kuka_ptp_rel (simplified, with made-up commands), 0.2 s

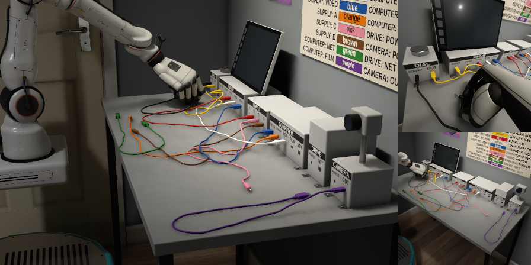R joints -17 2 122 -59 32 102, 637 121 803, 28 30 -91, 72 -70 -1, 0, tips 22 53 156, 26 79 158, 9 64 89, -15 61 79, -32 60 72. Torso joints 289. Base. Camera 189 -1816 1327, 23 92 -31, 97 -24 -1

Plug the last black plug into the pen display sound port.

SET_thumb({thumb_x 0.1, thumb_y -2.2, thumb_z 0.1})
SET_index({index_x 0.0, index_y 3.0, index_z -0.1})
